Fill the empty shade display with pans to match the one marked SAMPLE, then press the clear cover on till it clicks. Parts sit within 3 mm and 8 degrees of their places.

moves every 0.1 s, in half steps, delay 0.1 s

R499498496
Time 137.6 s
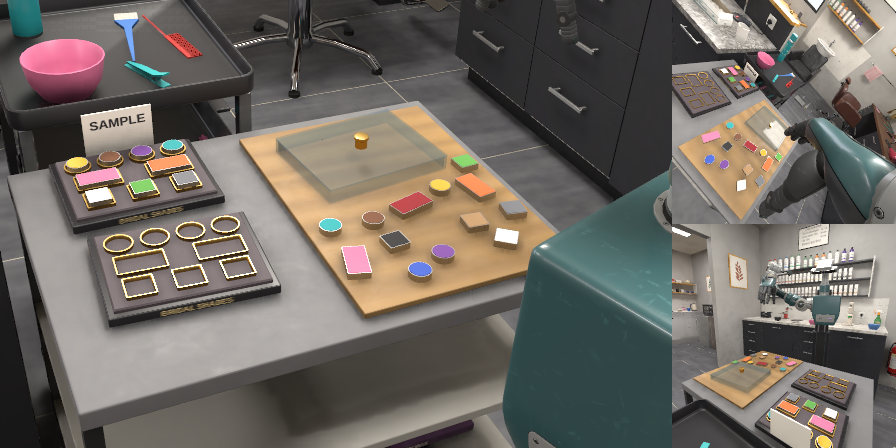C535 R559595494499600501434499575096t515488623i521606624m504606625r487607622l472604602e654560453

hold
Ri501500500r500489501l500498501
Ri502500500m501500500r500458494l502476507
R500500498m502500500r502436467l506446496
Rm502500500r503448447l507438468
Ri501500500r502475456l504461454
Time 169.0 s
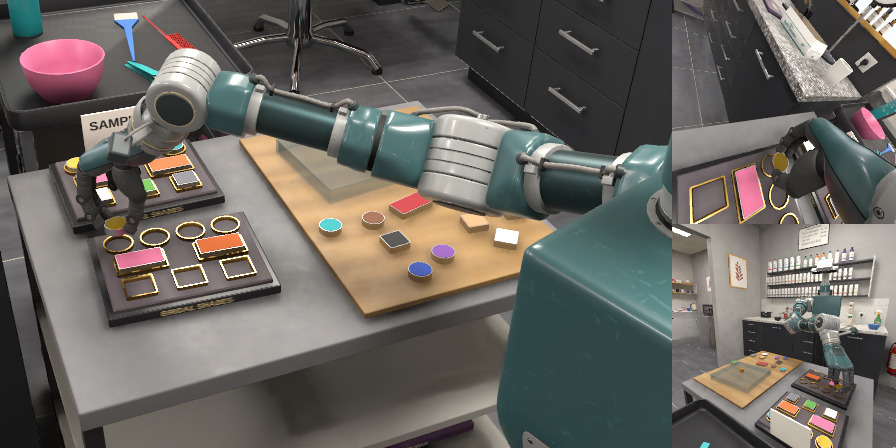C535 R441664489501600500409501541023t515528624i524566625m506566625r490542556l478542551e544626463

hold
hold
R501506496
R501514494
R501520494
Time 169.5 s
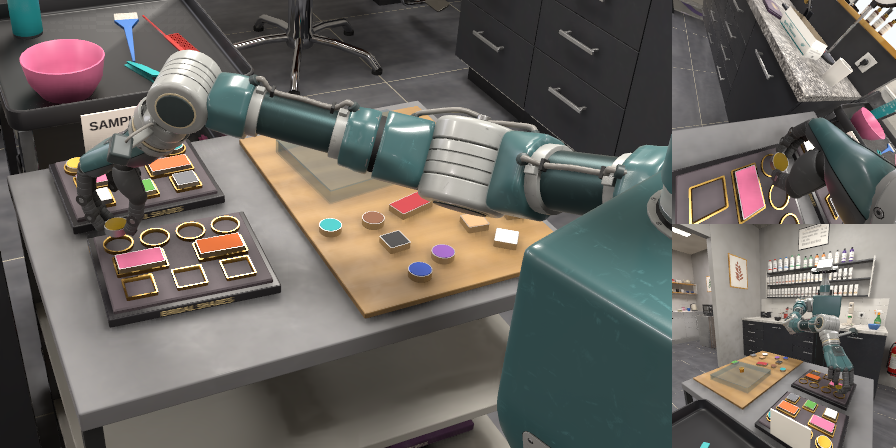C535 R441664489501600500409500541023t515528624i524566625m506566625r490542556l478542551e544626463

R499518496
R499514496501500502500
R501510496
hold
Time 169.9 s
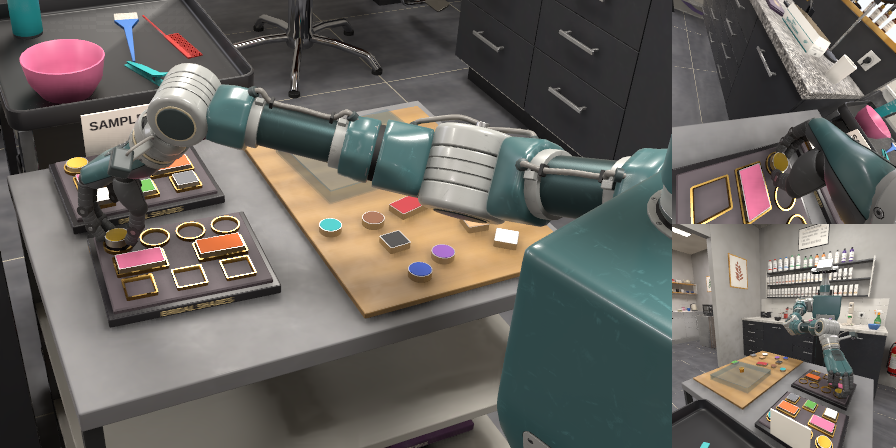C535 R441668488500600500409500541023t515528624i524566625m506566625r490542556l478542551e545629462

R502504499
hold
hold
hold
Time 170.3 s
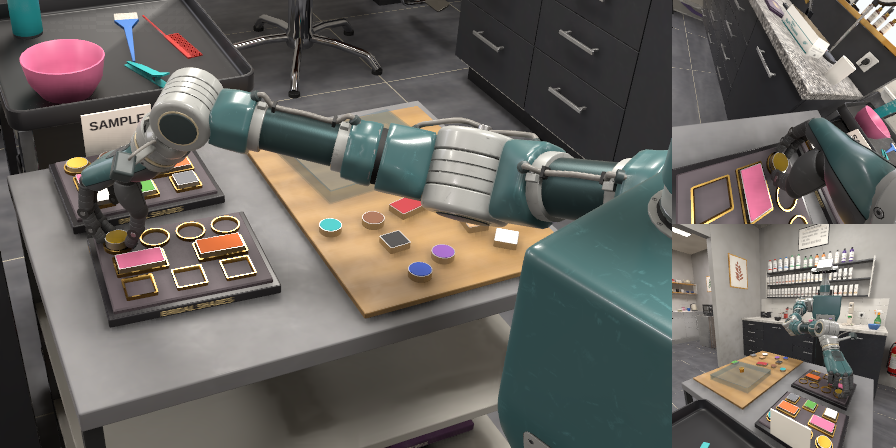C535 R441669489499600501409499541023t515528624i524566625m506566625r490542556l478542551e545629462

R500502498t501506499i500497499m500497499
Rt500501500i500501500m500500501
Rt500499500m500501500
Rt500499500i500502500m500502500
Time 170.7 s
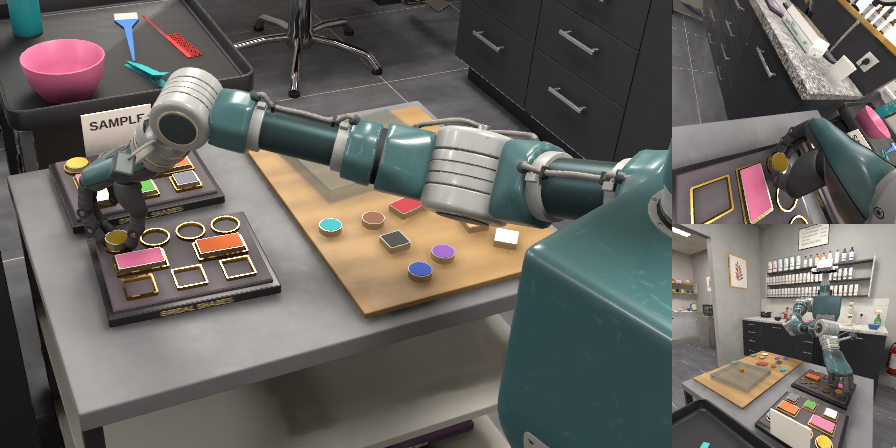C535 R441669489499600501409499541025t515526624i524567625m506565625r490542556l478542551e545629462

Rt500499500i500502500m500503500
R500498498t500498500i500503500m500504501
R503482497t500493500i500507500m500510501r500500503l500499503e496486507
R506466500t500493500m500512501r500499503
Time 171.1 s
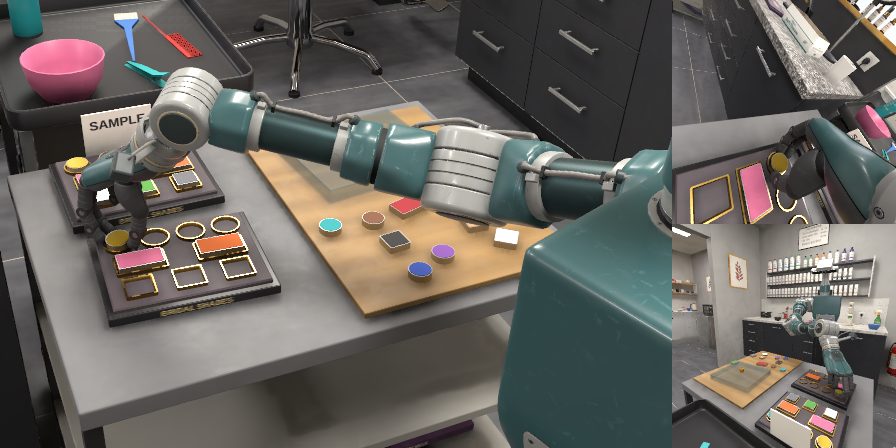C535 R441669489500600500409499541029t515524624i524569625m506568624r490542556l478542551e545629462

R526448504t500495500i500505500m500507500r500498507l501498506
R551446509m500501500r500500504l500499504
R582458517r500499503l500500503
R602478522r500500502l500500502
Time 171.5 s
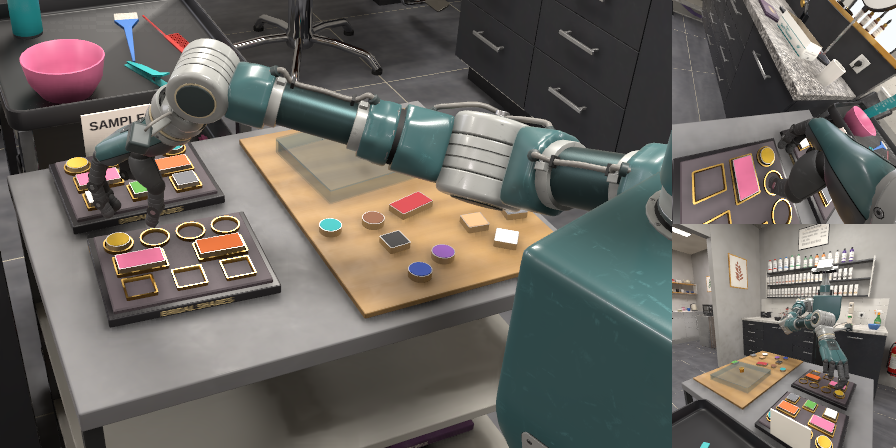C535 R448659490499600501409499542043t515518624i524575625m506576625r490541562l478540557e549627467

R611492526r500500502
R613498527499500498500r500500502
R613500525r500500502l501500501e603512532
R611500524
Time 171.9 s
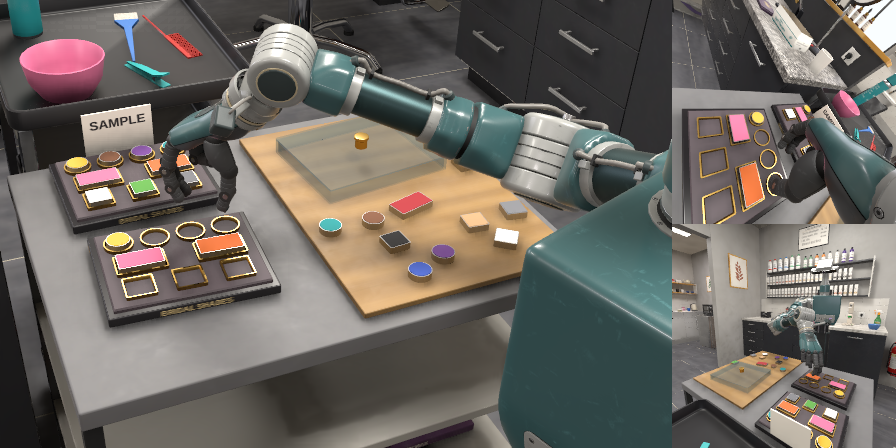C535 R470658496500600501409499542042t515518624i524575625m506576625r490541564l478540558e569632476

R613500525l501500501
R613498525
R613500525r500499501
R611500526
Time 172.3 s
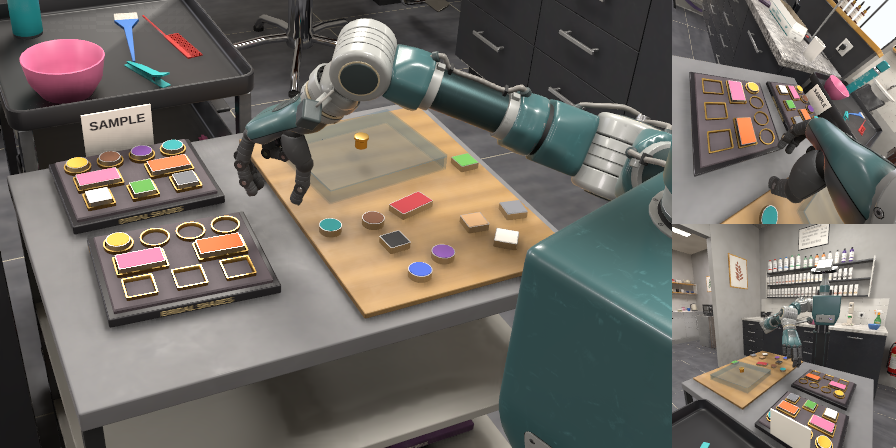C535 R492658501500600501409499542042t515518624i524575625m506576625r490541565l479540559e591633480

R611502526
R607504525
R596514520
R577524515
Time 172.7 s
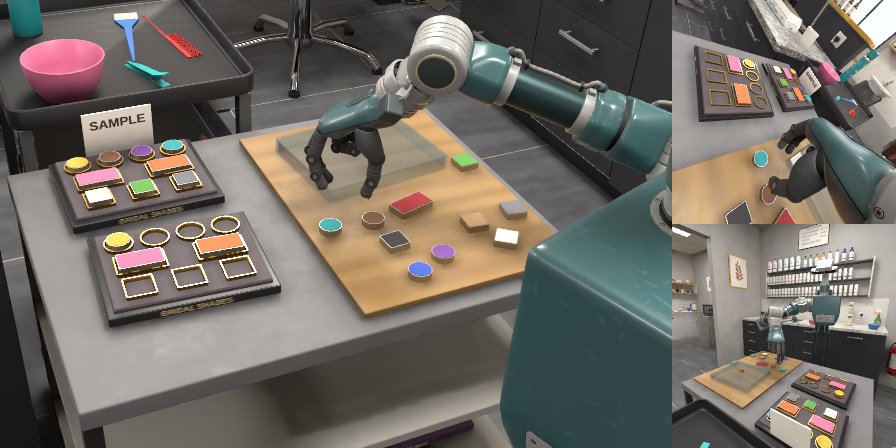C535 R514658507500600501409500542042t515518624i524575625m506576625r490540566l479540559e612632479

R545532509
R518530502
R502522499
hold
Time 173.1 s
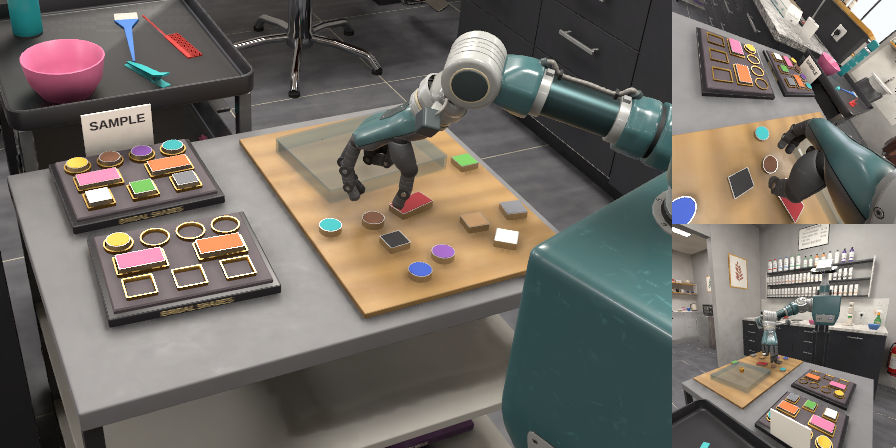C535 R522665509500600500409500542042t515518624i524575625m506576625r490540566l479540559e623631476

hold
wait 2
R499510496e500498500
R497522495e500502498
R497530495
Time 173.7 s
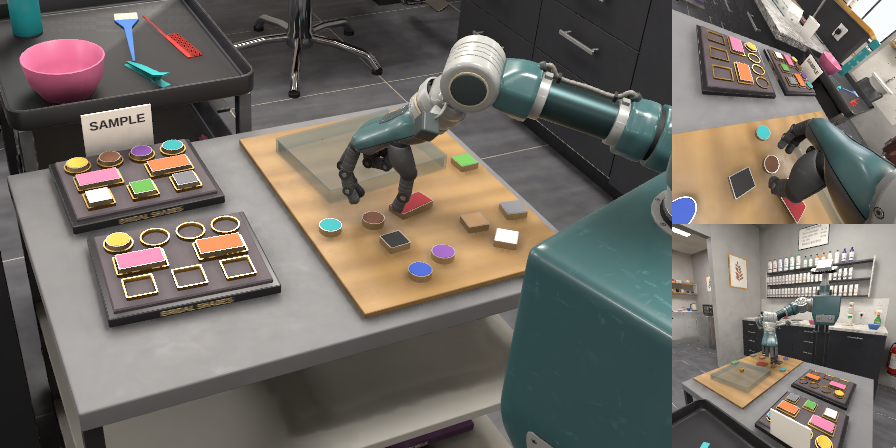C535 R522666509500600500409500542042t515518624i524575625m506576625r490540566l479540559e623631476

R497530497
R499524498
R500516498
R501508496
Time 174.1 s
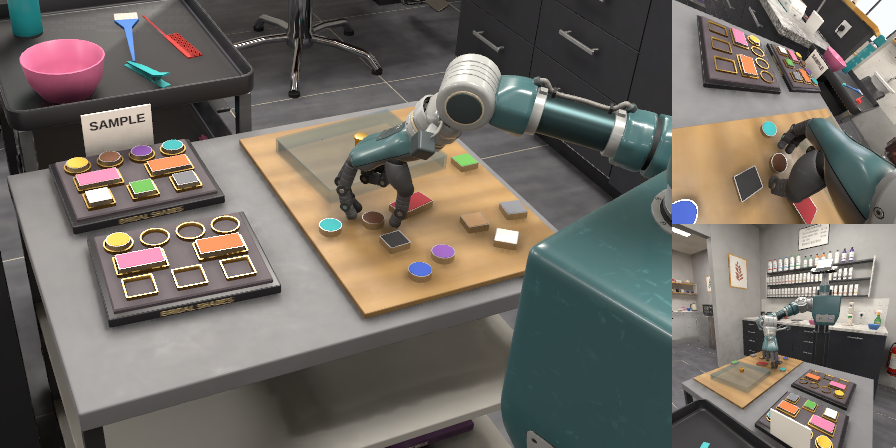C535 R522672508500600500409500542042t515518624i524575625m506576625r490540566l479540559e622633476

hold
hold
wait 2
R500498498t500506500i500495500m500495500
R500496498t500511500i500489500m500489500
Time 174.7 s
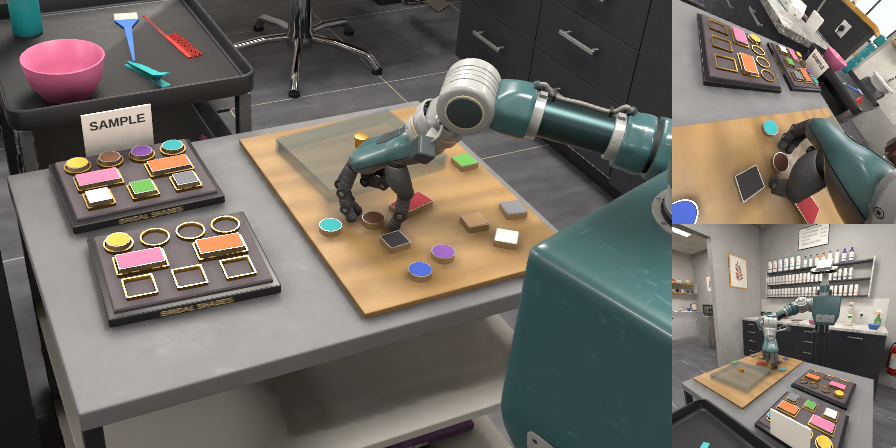C535 R522672508500600500409500542041t515519624i524575625m506575625r490540566l479540559e623633475

R500494498t500512500i500488500m500489500
Rt500501500i500499500m500499500
Rt501506498i499498499m500498499r500501498l500500499
Rt501512496i499496498m500496498r500500497l500500497
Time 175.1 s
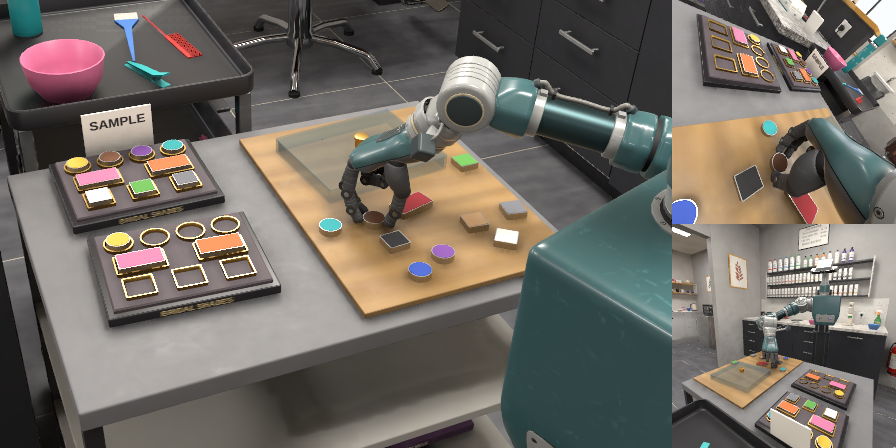C535 R522672508500600500409500542027t515525625i524567625m506568625r490540566l479540559e623633476

Rt501515496i499493498m500493498
R500496498t501512497i499493498r500500497
R500482498r500500497l501501498
R497462497l501501498
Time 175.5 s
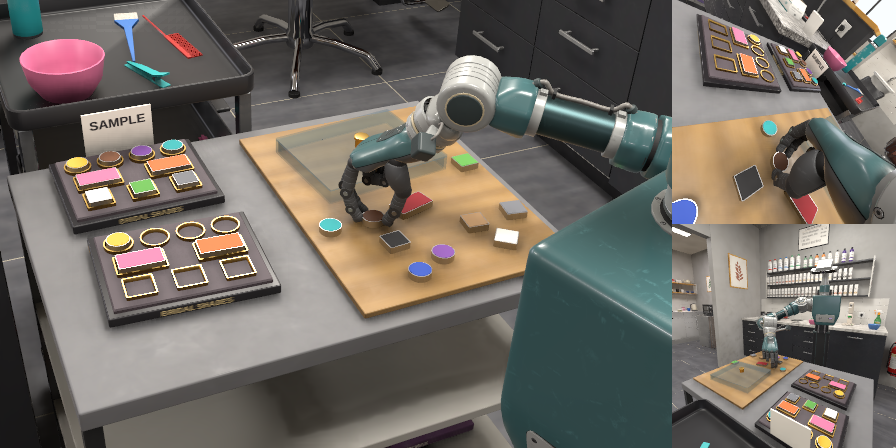C535 R522671509500600500409500542023t515528624i524567625m506567625r490540563l479540556e623633476

R479442493500502500500i499493499r500500497l501501498
R458434487500504500500l500500498
R426446481500508500500
R403466475500510500500r500501497l500500498
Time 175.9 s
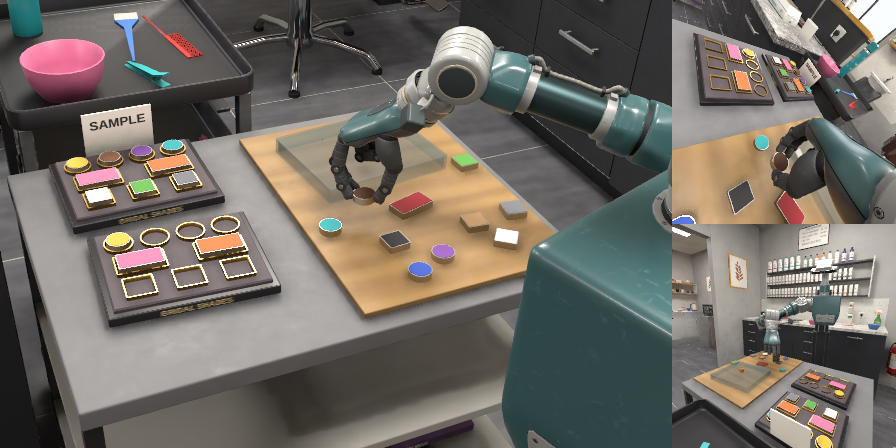C535 R517660507500600500410500543023t515528624i524567625m506566625r490540560l479541554e619631478

R390486472500512500500
R386494471502512500500
R388498471502514500500r500501499l500501499
R388498471502514500500
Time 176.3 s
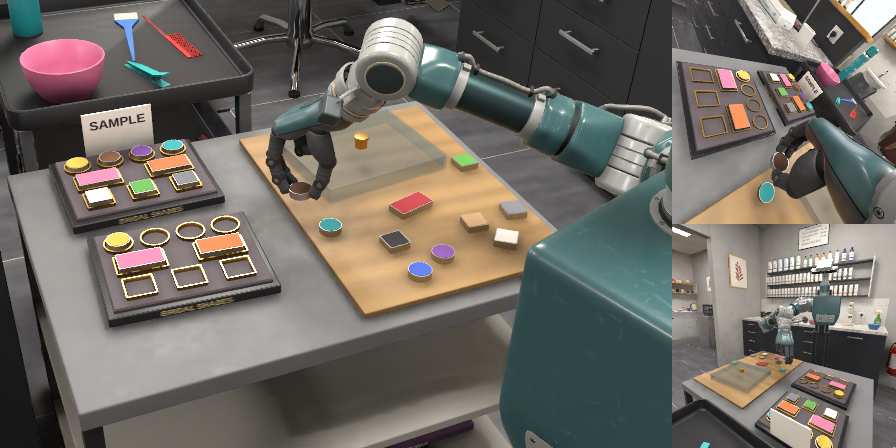C535 R492658502500600500414500552023t515528624i524566625m506566625r490541557l479541552e592634479

R388498471500514500500e388492486
R386500471500512500500r499501499
R386500471502512500500
R390502472502512500500
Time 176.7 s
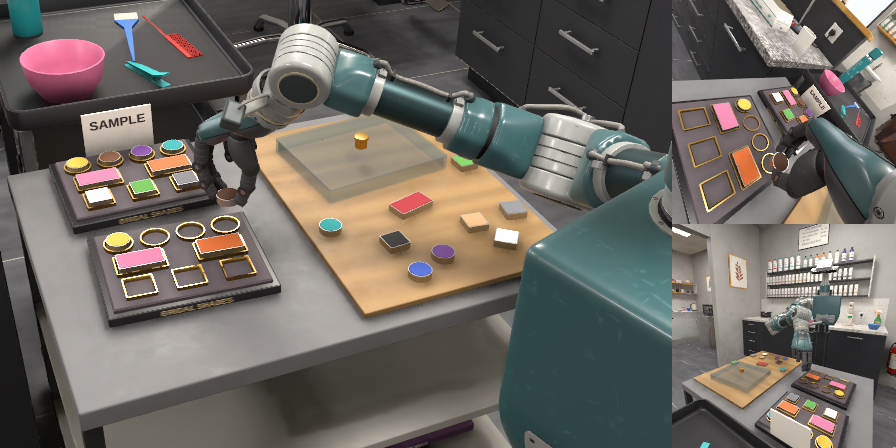C535 R469658497501600499419501559023t515528624i524566625m506566625r490542556l478542551e569632475

R401510475502510500500
R419518479501508502500
R450528485
R477526492
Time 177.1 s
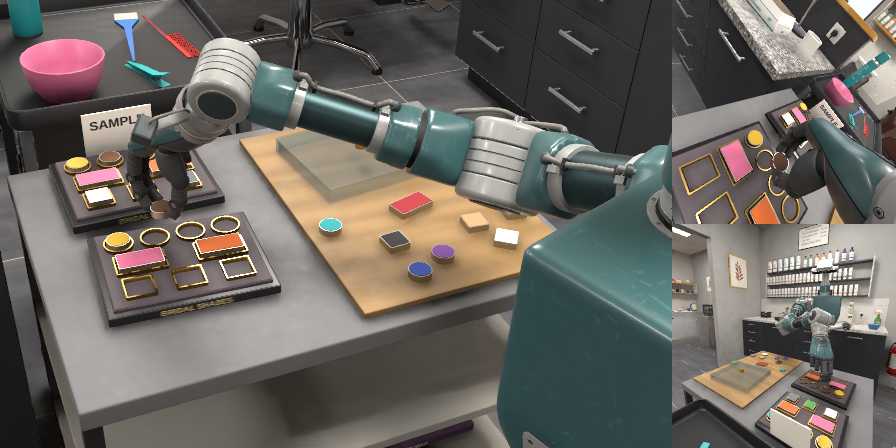C535 R452661493500600500423501563023t515528624i524566625m506566625r490542556l478542551e553630468

R497520497
R500508498
hold
hold
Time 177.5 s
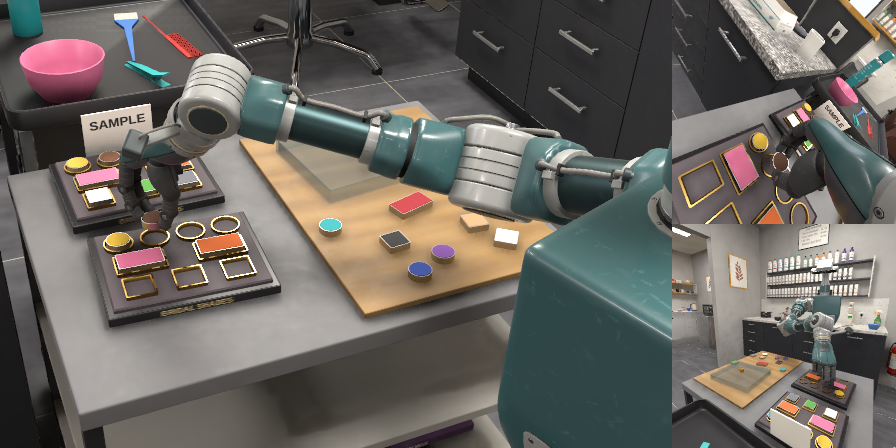C535 R452664493500600500423500563023t515528624i524566625m506566625r490542556l478542551e553631468

hold
R501508496
R501516496
R501520496
R499518496
R499514496
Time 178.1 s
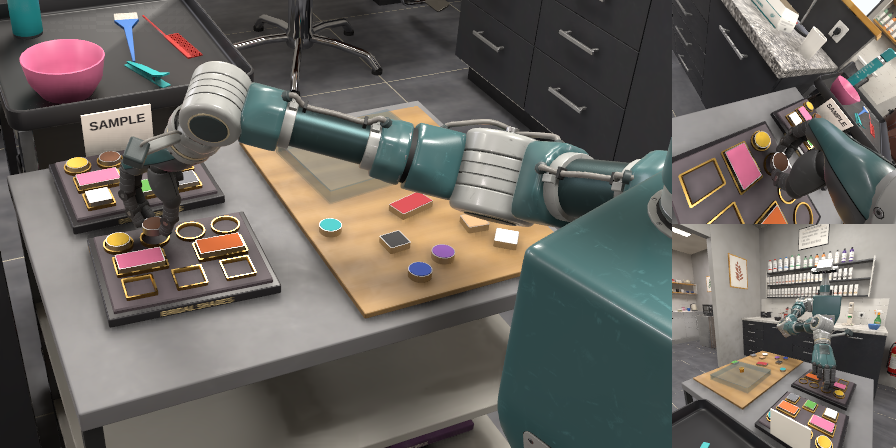C535 R452667493500600500423500563023t515528624i524566625m506566625r490542556l478542551e553633467

R501510496
R500504498
hold
hold
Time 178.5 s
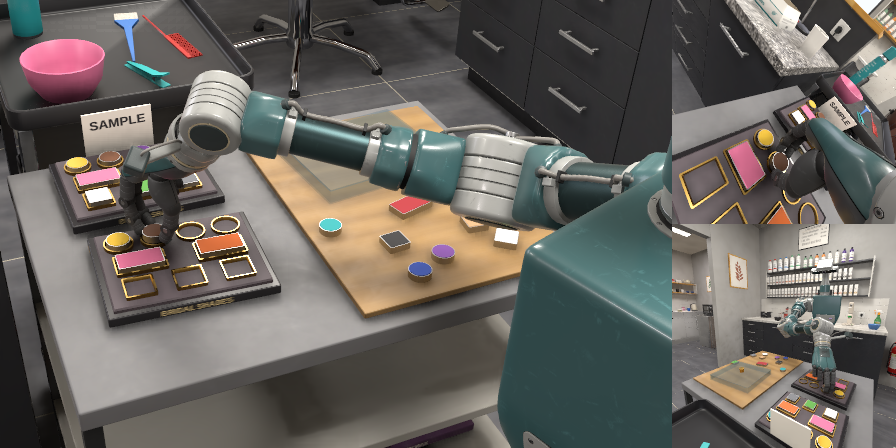C535 R452668492500600500423500563023t515528624i524566625m506566625r490542556l478542551e553633467

hold
hold
Rt500506499i500497499m500497499
Rt500501500i500500501m500500501
Rt500499500i500501500m500501500
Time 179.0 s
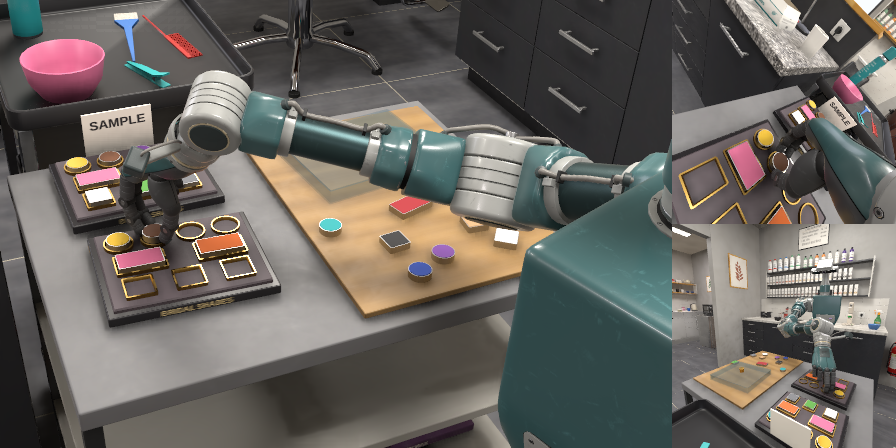C535 R452669492500600500423500563023t515528624i524566625m506566625r490542556l478542551e553633467

Rt500499500i500502500m500502500
Rt500498500i500503500m500503500
R500498498t500498500i500503500m500504501
R501484496t500493500i500507500m500509501r500500503l500499502
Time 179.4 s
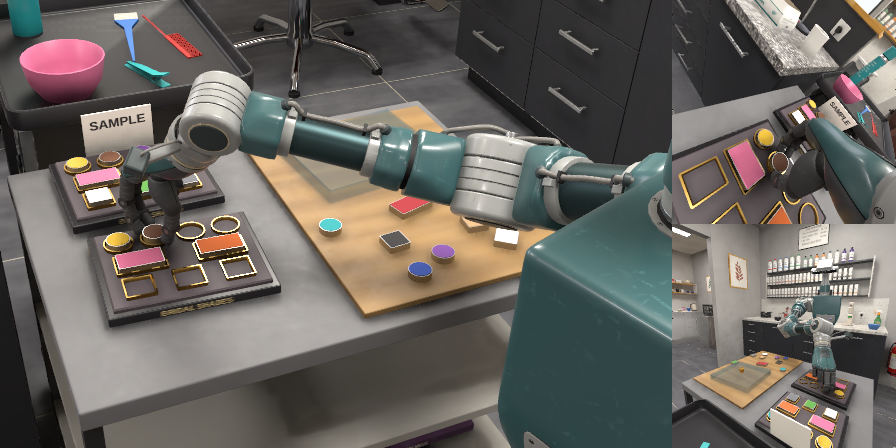C535 R452669492500600500423500563027t515525624i524568626m506567624r490542556l478542551e553633467

R505466497m500511501r500499504l501497503
R523450498m500506500r501497505l501498505e517482521
R550446498500496500500m500501500r500499505l500499503
R581460498500494498500r500500504l500500502
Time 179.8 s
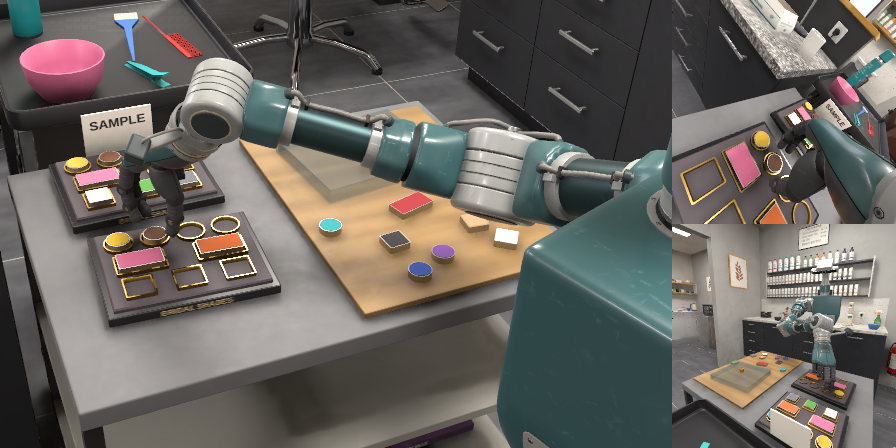C535 R453663492500600500423500563042t514519624i524575626m506577625r490541560l479539555e555631468

R600476495500492500500r500501503l500500502
R611492495500492500500r500500502
R613498496498490500500r500500502l501500502
R613500496499490498500
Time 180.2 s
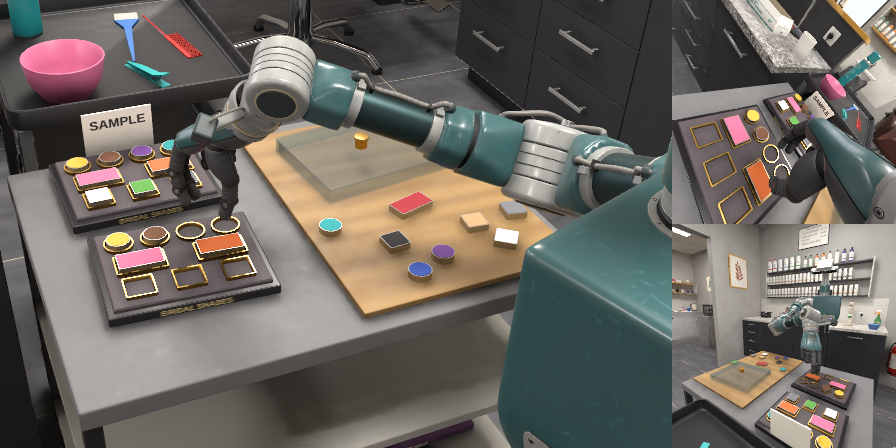C535 R472658492499600501420499560042t514518624i524575626m506576625r490541564l478539557e572634476

R613500494499490498500l500500502
R613500496499490498500l500500501e614496513
R613500496499488498500
R613500496500488500500
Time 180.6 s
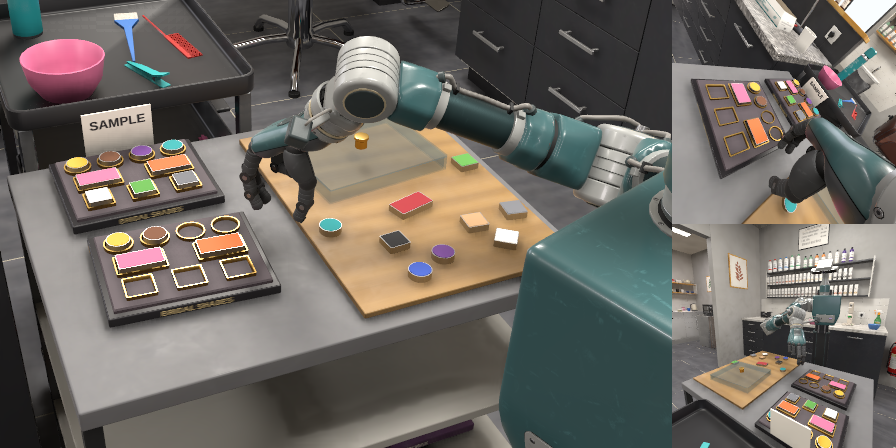C535 R494658492500600500416500554042t514518624i524575626m506576625r490541566l478539559e594636479

R611500495500488500500
R613500496498490500500
R611498495499490498500
R611500495499492498500
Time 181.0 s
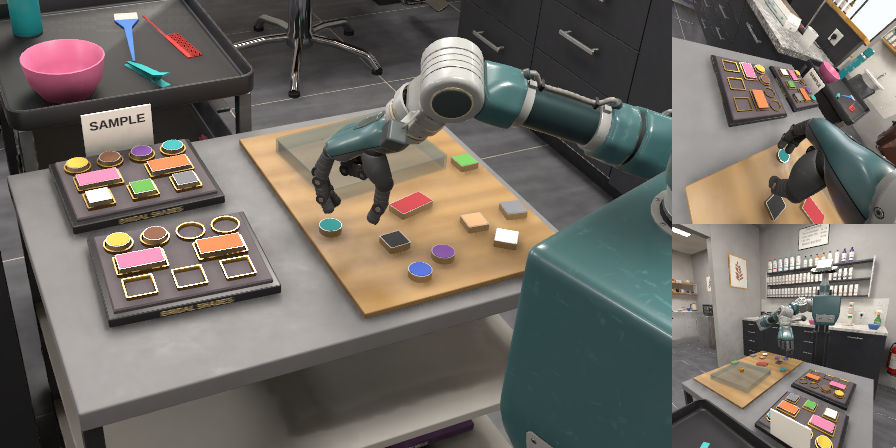C535 R519658491500600500412500547042t514518624i524575626m506576625r490541566l478539559e624630476

R606504496500492500500
R594516495500494500500
R575526496500494500500
R544532497
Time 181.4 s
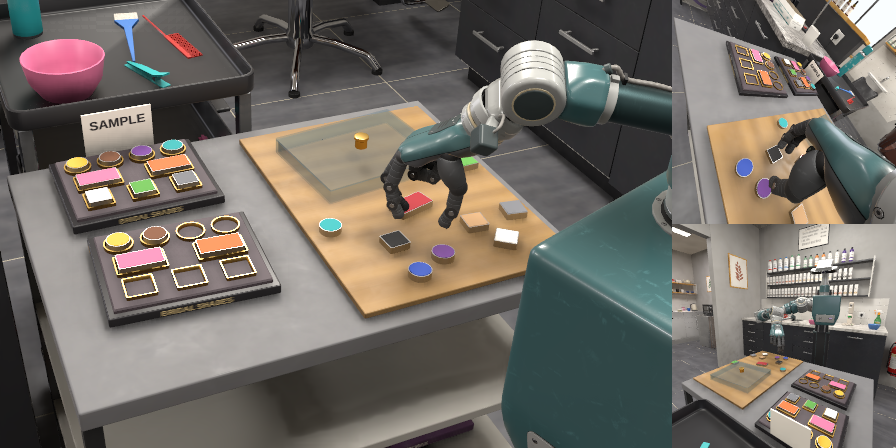C535 R540660491500600501410499543042t514518624i524575626m506576625r490541566l478539559e645618470

R517530498
R501520496
R499508498
hold
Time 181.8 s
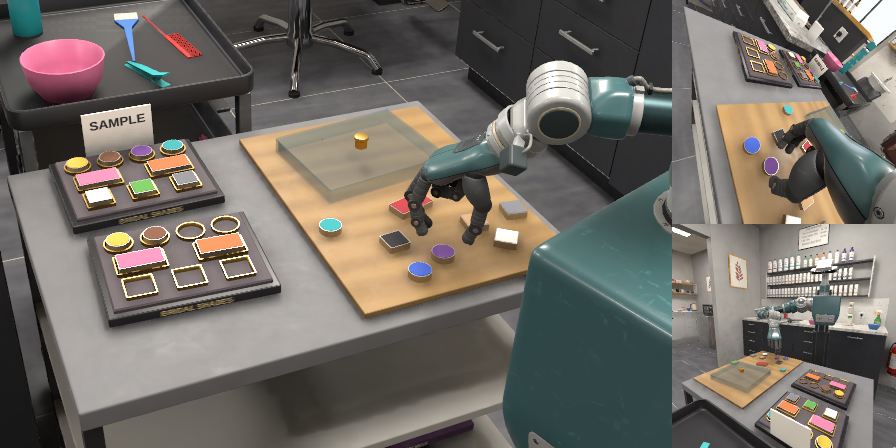C535 R543665491500600500409500541042t514518624i524575626m506576625r490541566l478539559e647617468

hold
hold
R501512496
R503522497
R503530497498500500500
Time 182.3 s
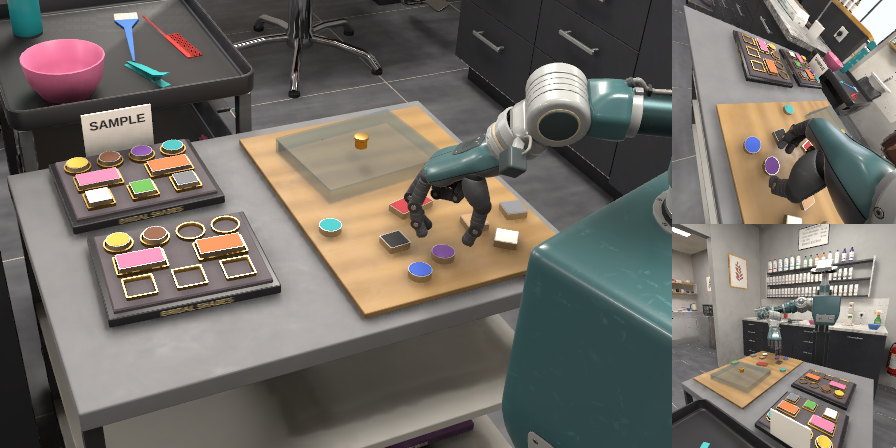C535 R543667491500600500409500541042t514518624i524575626m506576625r490541566l478539559e648617468

R500528498
R499524498
R499518496
hold
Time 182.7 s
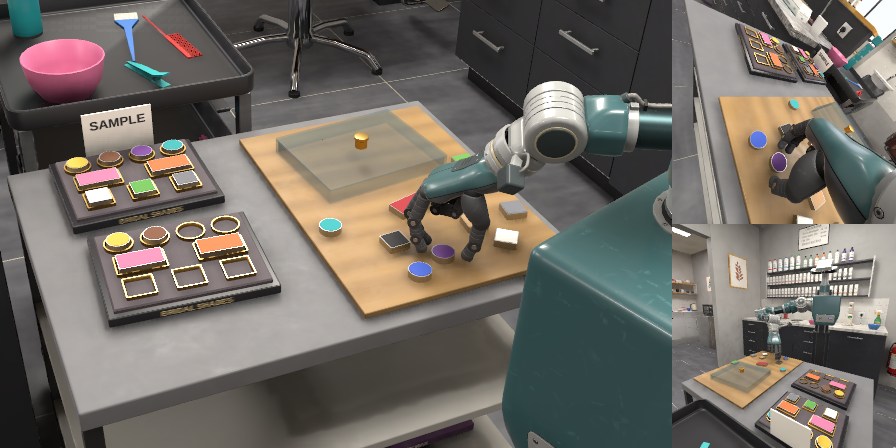C535 R544672491500600499409500541042t514518624i524575626m506576625r490541566l478539559e647618468

R500504498
hold
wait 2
R500500498t501505500i500494500m500495500
R500496498t501511500i500489500m500490500
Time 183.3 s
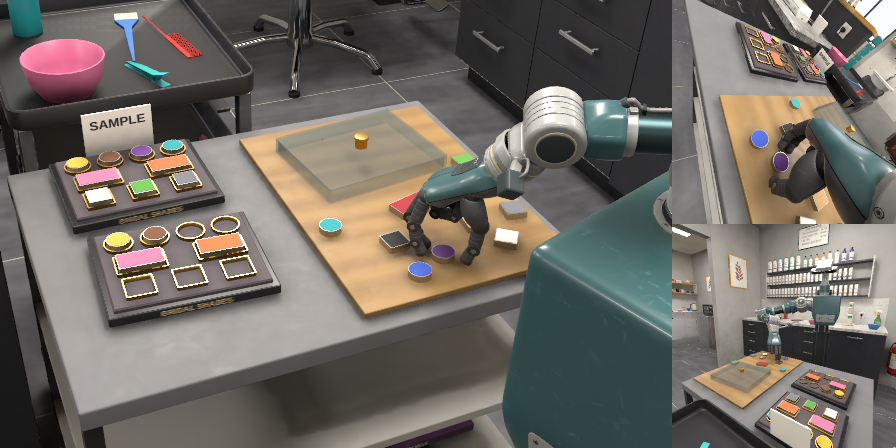C535 R544672491499600500409500541042t514518624i524575625m506575625r490541566l478539559e647619468

Rt500511500i500488500m500489500
R500496498t500509500i500494500m500494500
Rt500499500m499500500
Rt501505499i499497499m500498499
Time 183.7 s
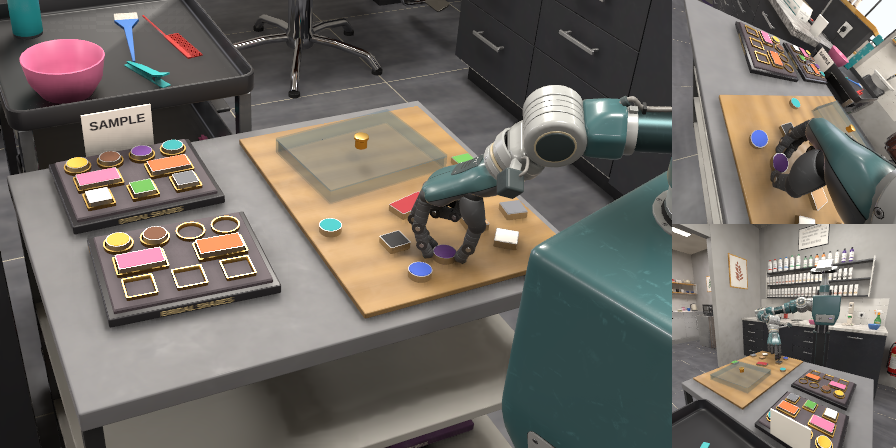C535 R544672491500600499409500541025t515526625i524566626m506567626r490541566l478539559e647619468

Rt501510497i499494498m500495498r500500497l501500497
R499496498t501514496i499493498m500494498
R499482498r500500497
R497464497t501514496i499492498m500493498r500500497l501500498
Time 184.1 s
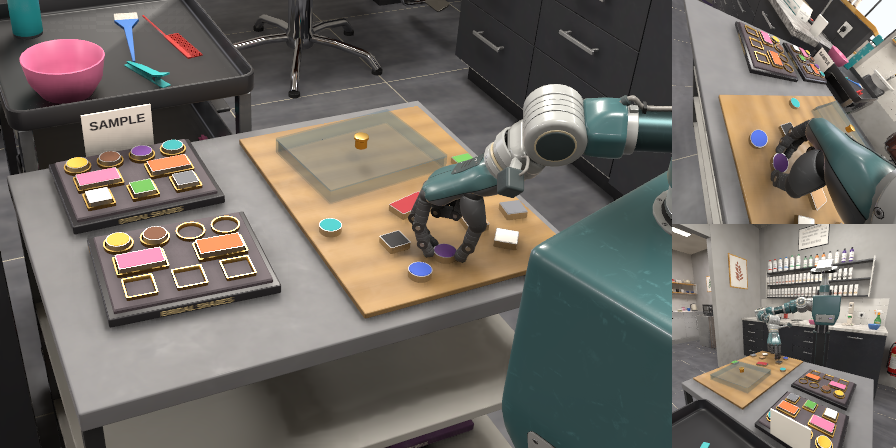C535 R544672491500600499409500542023t515527624i524565625m506566625r490541564l479539557e647619468

R484442498l501501498
R461434498r500500497l500500498
R427444502r500500497l500500498
R402468506e397556540
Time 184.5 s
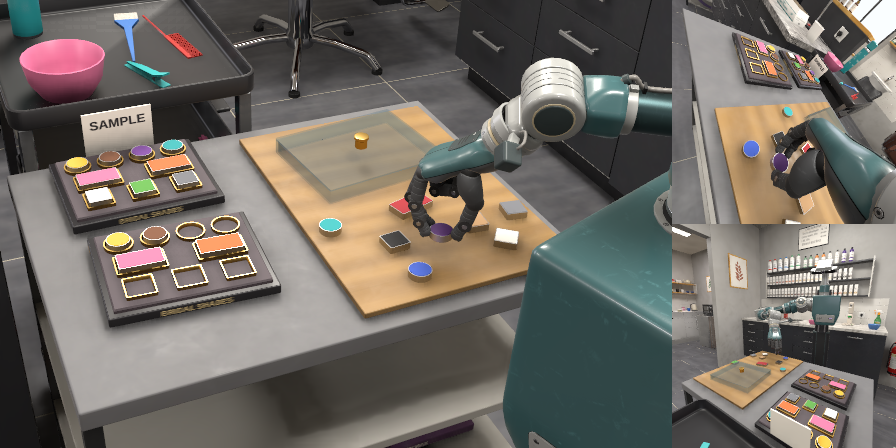C535 R541662491500600500409500542023t515527624i524565625m507566625r490540561l479540555e644619470

R387486506t502514497r500501497l500501498
R385494506
R388498503
R387498504502500500500r500501499l500501499
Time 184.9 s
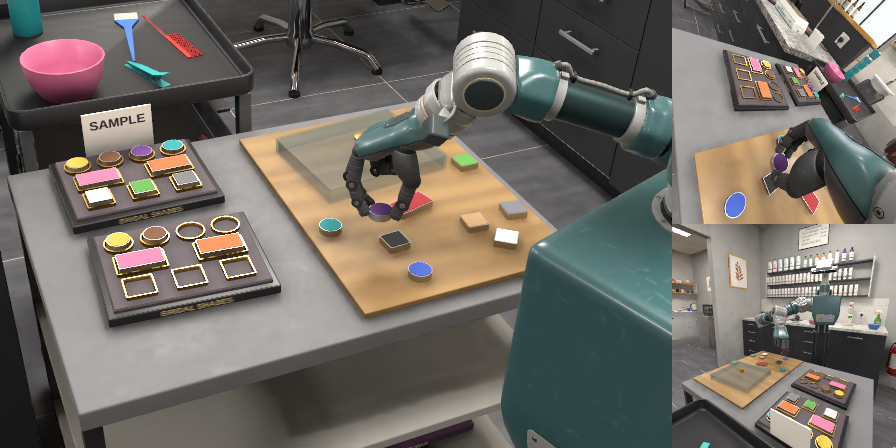C535 R520658493500600499409501541023t515527624i524565625m507566625r490541558l479540552e622630477

R387498504
R385500506
R386500504r499501499l500501499
R385500506
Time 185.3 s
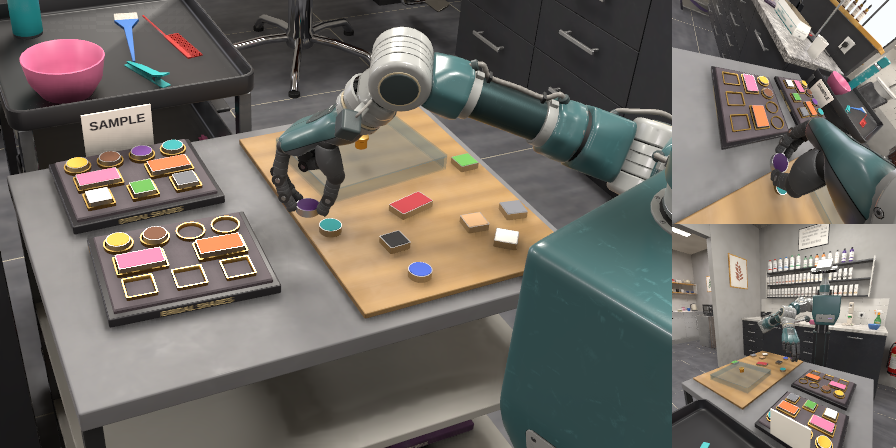C535 R494658494501600499409501541023t515527624i524565625m507566625r490542557l478541551e592634479

R387500506
R389502505
R402510504
R418518504
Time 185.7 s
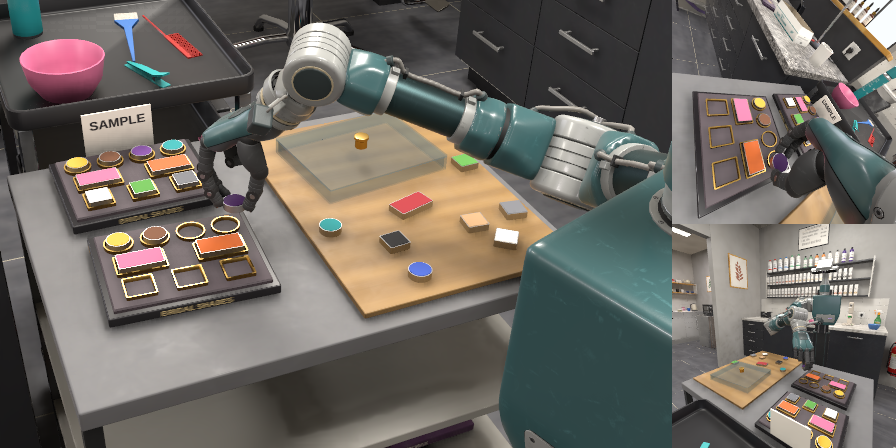C535 R472658496501600499409501541023t515527624i524565625m507566625r490543556l478542551e571632476

R450526502
R479526501
R498520500
R500510500
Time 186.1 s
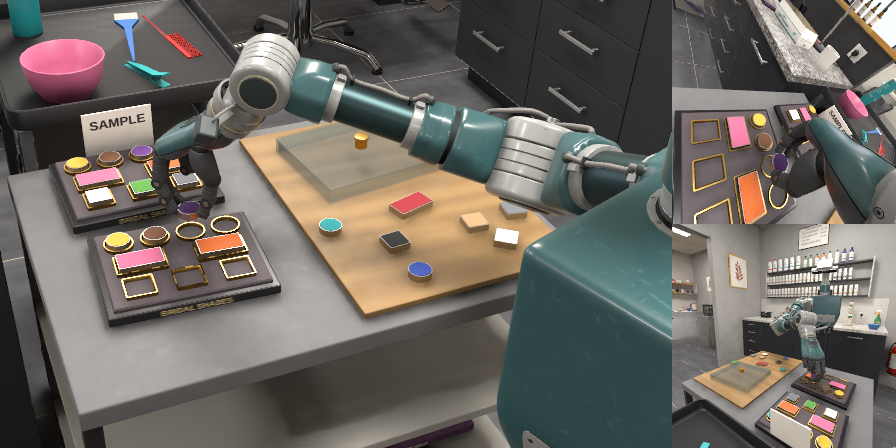C535 R463663496501600500409501541023t515527624i524565625m507566625r490543556l478542551e565633473

hold
hold
hold
R500506498
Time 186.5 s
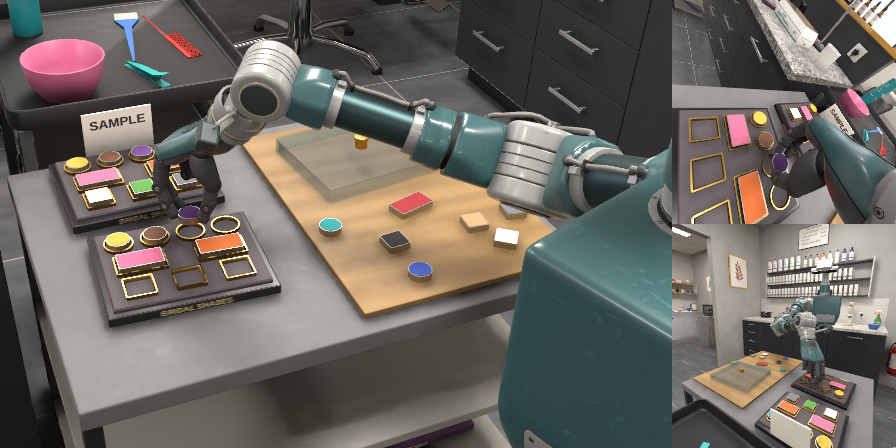C535 R462664497500600500409500541023t515527624i524565625m507566625r490543556l478542551e565633473

R499514498
R499520498
R499520498
R500516498
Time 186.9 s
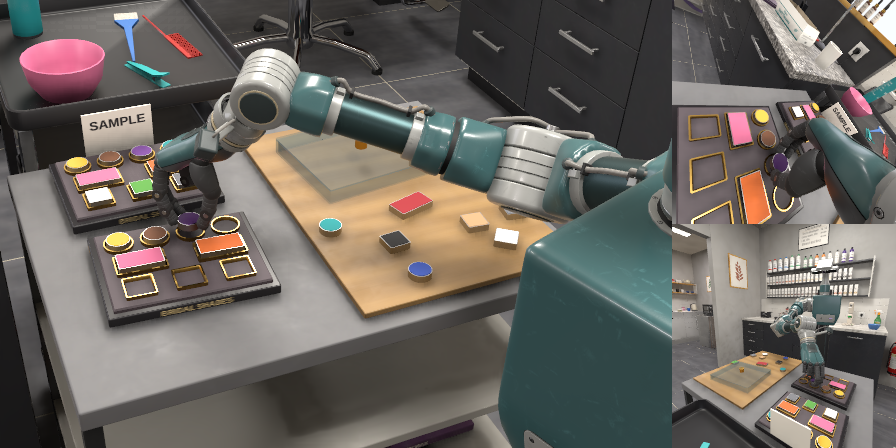C535 R462667497500600500409500541023t515527624i524565625m507566625r490543556l478542551e565634473

R501510496
R501504496
hold
R500504498
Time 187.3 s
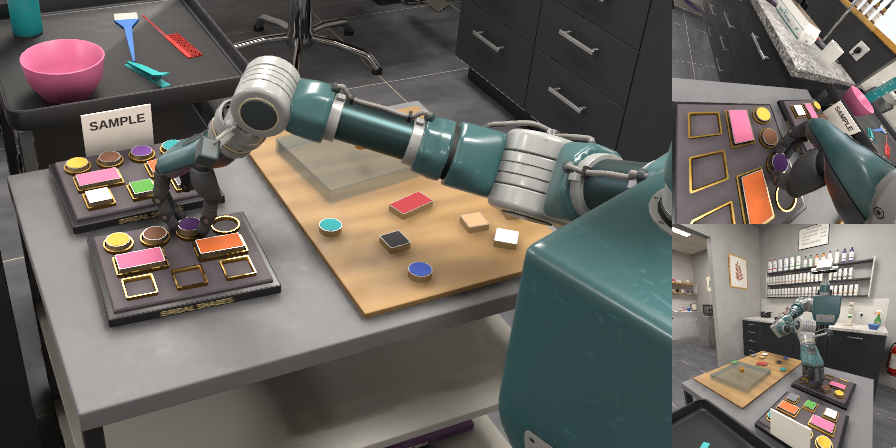C535 R462668497500600500409500541023t515527624i524565625m507566625r490543556l478542551e565635472

hold
hold
R501502496t501511497i499494498m500496498
Rt500504499i500498499m500498499
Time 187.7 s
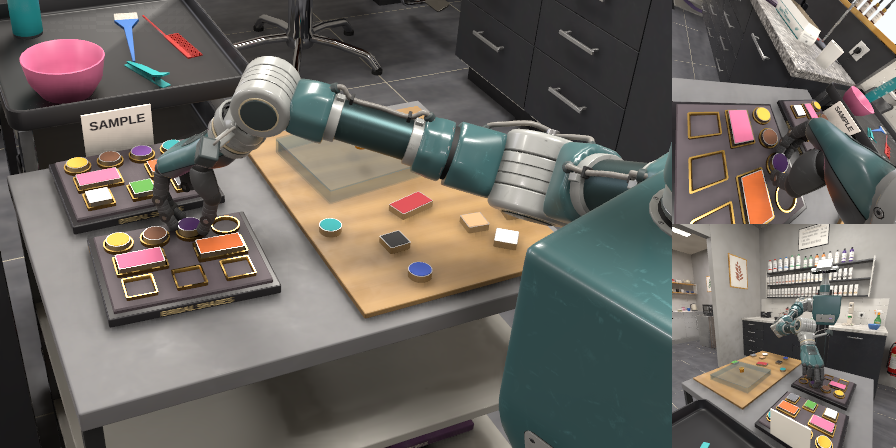C535 R462669497500600500409500541023t516527624i524565625m507565625r490543556l478542551e565635472

Rt500499500i500501500m500501500
Rt500499500i500502500
Rt500499500i500502500m500502501
R500498498t500498500i500503500m500503501
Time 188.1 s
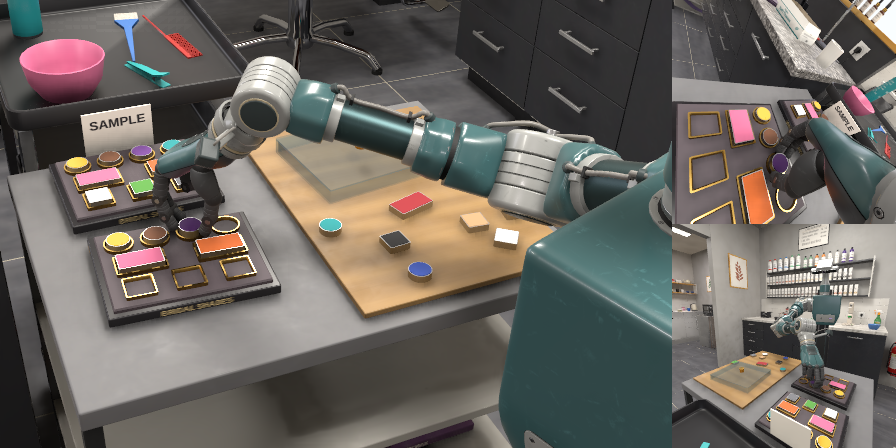C535 R462669497500600500409500541026t515525625i524566625m507566624r490543556l478542551e565635472

R500484498t500495500i500506500m500507501r500499501l500499501
R504468499t500492500i500508500m500512501r501497503e501482511
R522450502500504500500t500495500i499506500m500508500r500498506l501498505
R548446506500508500500m500503500r500499505l501499503
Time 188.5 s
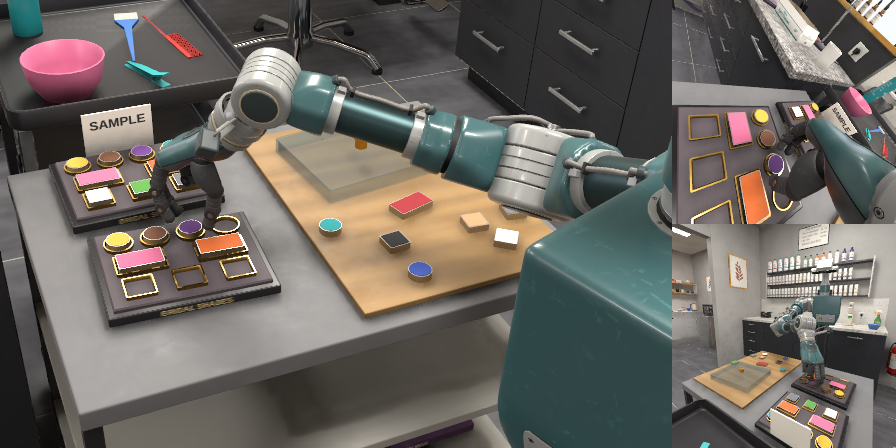C535 R464664497500600500409500542042t515518625i524574625m507576625r490540559l478541552e566632474

R576456509500512500500l501499506
R596476512500516500500r500500502
R608492513500518500500r500500502l500499504
R610498513500518498500r500500502l500500502
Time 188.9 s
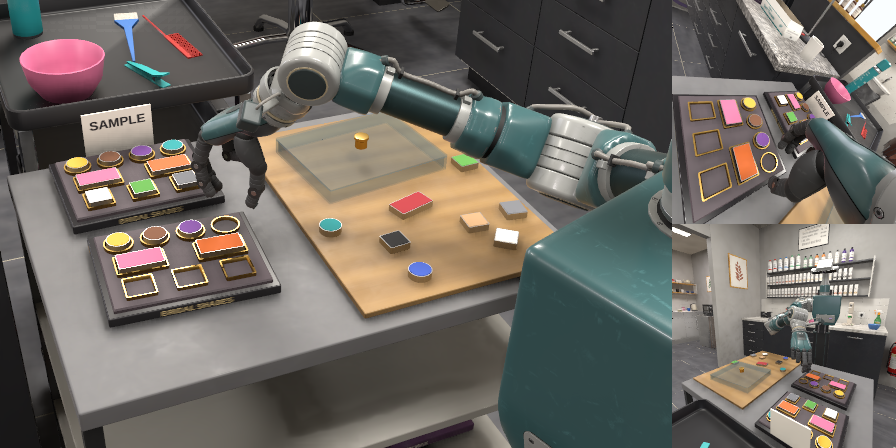C535 R478658499499600500413499550042t515518625i523575625m507576625r490540563l479540558e577633478

R610502513500518498500r500500502
R606504514500518498500r500500502l501500501
R592516513500516500500r500500502
R572526508498512500500e571500495
